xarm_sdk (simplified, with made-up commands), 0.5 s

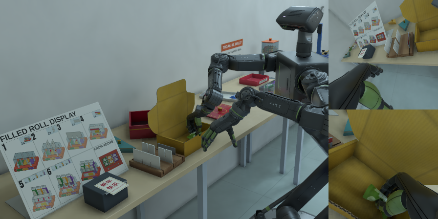R 510 -23 46, 0 1 -100, 76 -65 -1, 14, tips 18 32 125, 21 61 125, 4 61 126, -13 60 122, -28 62 109. L 440 329 147, 0 -1 -100, -100 -1 0, 96, tips 15 12 123, 21 -106 124, 4 -106 125, -13 -107 122, -28 -104 102. Base. Camera 623 1549 740, 2 -94 -34, -100 0 -5
right.set_servo_cartesian([510.5, -23.1, 45.9, -179.6, -0.2, 49.7])
right.set_gripper_position(124)
right.move_thumb(18.4, 31.6, 124.8)
right.move_index(20.8, 60.5, 125.4)
right.move_middle(4.0, 60.6, 125.6)
right.move_ring(-12.5, 60.0, 122.0)
right.move_little(-27.5, 62.5, 109.0)
left.set_servo_cartesian([439.9, 329.4, 146.5, -180.0, -0.5, -89.7])
left.set_gripper_position(850)
left.move_thumb(15.0, 12.0, 123.1)
left.move_index(21.1, -105.7, 124.2)
left.move_middle(4.0, -106.2, 125.3)
left.move_ring(-12.6, -106.9, 121.5)
left.move_little(-28.2, -104.4, 102.2)
base.move(0.0, 0.0, 0.0)

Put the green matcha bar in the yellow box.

right.set_servo_cartesian([510.7, -22.6, 21.4, -179.7, -0.4, 49.7])
right.set_gripper_position(104)
right.move_thumb(18.4, 33.1, 124.4)
right.move_index(20.7, 59.5, 125.1)
right.move_middle(4.5, 59.2, 125.1)
right.move_ring(-12.5, 59.8, 122.0)
right.move_little(-27.4, 62.3, 109.0)
left.set_servo_cartesian([439.6, 329.6, 147.1, -180.0, -0.5, -89.6])
